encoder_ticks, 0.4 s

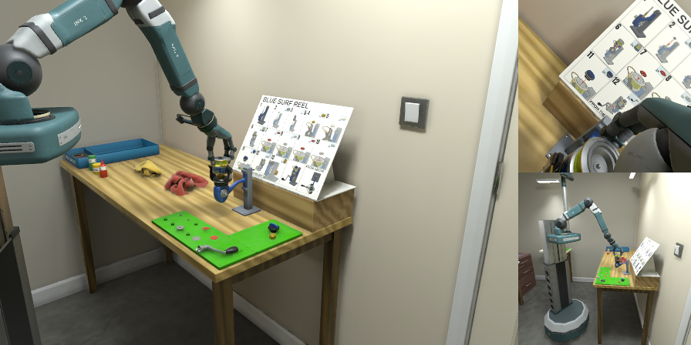R joints -34 50 105 -12 0, 533 335 1013, 0 0 -100, 83 55 0, 43, tips 16 16 124, 24 74 126, 7 74 125. Torso joints 852. Base. Camera 419 -990 1391, 17 94 -30, 98 -18 0
1664,2612,3248,1912,2050,43,16,16,124,24,74,126,7,74,125,852,0,0,2048

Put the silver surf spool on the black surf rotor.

1664,2637,3238,1895,2050,28,16,30,122,23,66,124,6,67,124,852,0,0,2048
